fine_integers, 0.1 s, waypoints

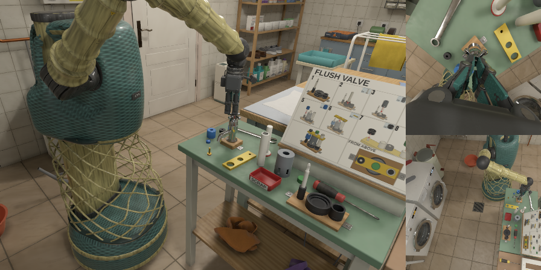R 605 68 159, 0 0 -100, 17 -99 0, 8. Camera 880 -894 587, -33 81 -48, 92 40 3
60457,6756,15922,31276,2618,12,785

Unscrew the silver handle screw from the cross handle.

60631,6496,16000,30692,6806,9,438
